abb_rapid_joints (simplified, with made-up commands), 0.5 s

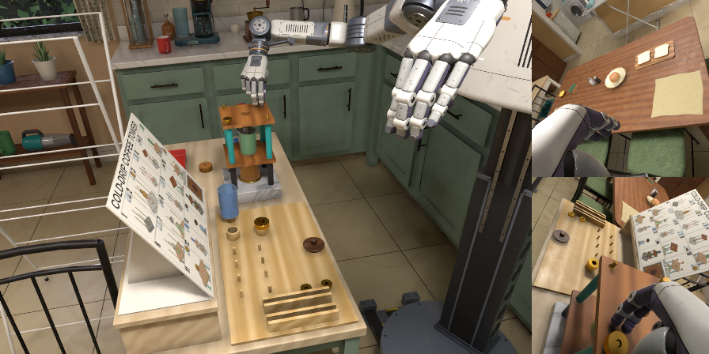R joints -46 53 65 74 100 -91 -83, 217 -684 295, 0 0 -100, 80 60 0, 40, tips 15 20 124, 24 74 125, 6 74 125, -10 40 66, -21 39 60. L joints 99 29 -74 108 67 -98 74, 540 57 562, 0 0 -100, -100 0 0, 96, tips 15 12 123, 21 -106 124, 4 -106 125, -13 -107 122, -28 -104 102. Torso joints 870. Base. Camera 999 305 773, -53 -67 -52, -76 64 -5
T_ROB_R: MoveAbsJ [-45.9,53.3,65.2,74.2,99.7,-90.7,-83.3], v10, fine, tool0;
T_ROB_R: g_MoveTo 39.6;
T_ROB_R: Set_thumb [14.7,19.6,124.0];
T_ROB_R: Set_index [23.8,74.2,125.2];
T_ROB_R: Set_middle [6.5,74.3,125.2];
T_ROB_R: Set_ring [-9.7,40.1,66.1];
T_ROB_R: Set_little [-21.1,38.8,59.8];
T_ROB_L: MoveAbsJ [98.8,28.8,-74.3,107.7,66.9,-98.2,73.8], v10, fine, tool0;
T_ROB_L: g_MoveTo 96.0;
T_ROB_L: Set_thumb [15.1,12.0,123.1];
T_ROB_L: Set_index [21.1,-105.7,124.2];
T_ROB_L: Set_middle [4.0,-106.2,125.3];
T_ROB_L: Set_ring [-12.5,-106.9,121.5];
T_ROB_L: Set_little [-28.1,-104.4,102.2];
Set_torso [869.5];
Set_base [0.0,0.0,0.0];

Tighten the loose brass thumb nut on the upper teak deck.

T_ROB_R: MoveAbsJ [-45.8,53.5,65.1,74.0,99.7,-90.7,-83.3], v10, fine, tool0;
T_ROB_R: g_MoveTo 26.0;
T_ROB_R: Set_thumb [14.8,25.8,124.0];
T_ROB_R: Set_index [23.8,66.9,125.2];
T_ROB_R: Set_middle [6.4,65.0,125.3];
T_ROB_R: Set_ring [-9.8,40.4,65.6];
T_ROB_R: Set_little [-20.8,38.8,59.8];
T_ROB_L: MoveAbsJ [98.8,28.8,-74.4,107.6,66.9,-98.2,73.8], v10, fine, tool0;
